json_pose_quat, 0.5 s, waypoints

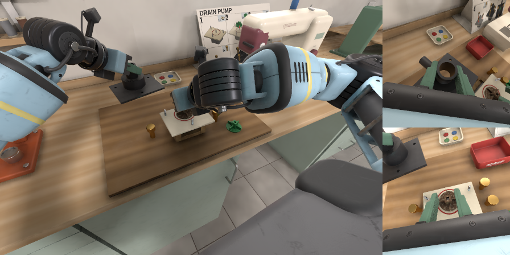R 542 -211 1024, 75 -5 -66, -6 -100 0, 33. L 693 -108 1080, 50 -62 -60, -78 -63 -1, 35. Base. Head -29 45. Camera 189 -39 1305, 63 -34 -70, -48 -88 0
{"right": {"position": [0.542, -0.211, 1.024], "rotation": [0.015, 0.910, -0.028, 0.414], "gripper": 0.033}, "left": {"position": [0.693, -0.108, 1.080], "rotation": [0.190, 0.806, -0.388, 0.404], "gripper": 0.035}, "base": [0.000, 0.000, 0.000], "head": [-0.498, 0.779]}

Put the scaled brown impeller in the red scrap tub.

{"right": {"position": [0.548, -0.211, 1.004], "rotation": [0.011, 0.914, -0.020, 0.405], "gripper": 0.028}, "left": {"gripper": 0.026}}
